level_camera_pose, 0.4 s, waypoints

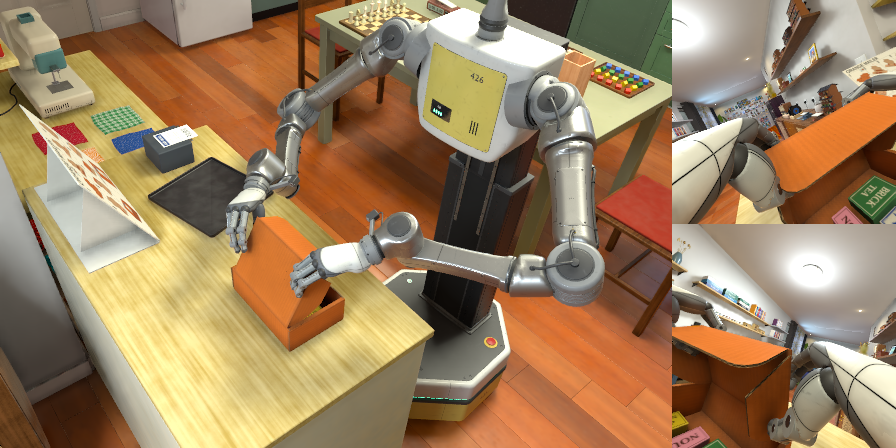R -167 961 981, 5 69 -72, -43 -63 -64, 50, tips 13 18 134, 25 84 135, 7 84 135, -11 43 71. L -27 938 849, -51 86 0, 78 47 41, 20, tips 17 -41 130, 24 -78 135, 7 -76 134, -11 -80 131. Camera 1096, 3 67 74, 100 -4 0
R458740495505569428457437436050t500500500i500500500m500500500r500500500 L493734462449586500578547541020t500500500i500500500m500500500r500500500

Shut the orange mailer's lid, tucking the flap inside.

R459735499501576434457441432048t500502500i501500500 L494736460435576508573559534027t497510503i500504500m500502501r500509500
